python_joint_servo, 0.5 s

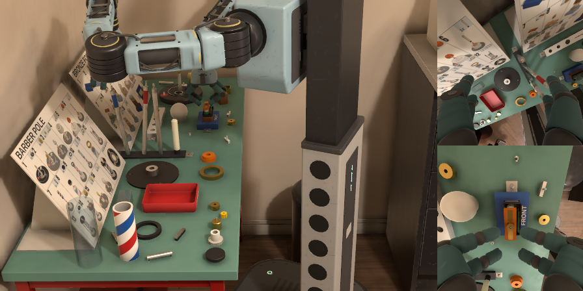R joints 94 45 -123 120 76 -62 -127, 371 -158 74, 0 0 -100, -91 -41 0, 25, tips 19 -20 109, 19 21 109, -19 19 109, -19 -20 109. L joints 88 43 -77 101 91 -102 143, 472 161 282, 0 0 -100, -10 -100 0, 112, tips 19 66 131, 19 -66 131, -19 -66 131, -19 66 131. Torso joints 714. Base. Camera -556 1457 906, 43 -77 -47, -89 -46 -5
right.servo_j([1.640, 0.781, -2.148, 2.086, 1.333, -1.085, -2.220])
right.gripper.move(0.025)
right.move_thumb(0.019, -0.020, 0.109)
right.move_index(0.019, 0.021, 0.109)
right.move_middle(-0.019, 0.019, 0.109)
right.move_ring(-0.019, -0.020, 0.109)
left.servo_j([1.537, 0.743, -1.345, 1.770, 1.585, -1.774, 2.499])
left.gripper.move(0.112)
left.move_thumb(0.019, 0.066, 0.131)
left.move_index(0.019, -0.066, 0.131)
left.move_middle(-0.019, -0.066, 0.131)
left.move_ring(-0.019, 0.066, 0.131)
torso.move(0.714)
base.move(0.000, 0.000, 0.000)

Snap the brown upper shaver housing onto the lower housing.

right.servo_j([1.685, 0.809, -2.120, 2.123, 1.380, -1.130, -2.235])
right.move_middle(-0.019, 0.020, 0.109)
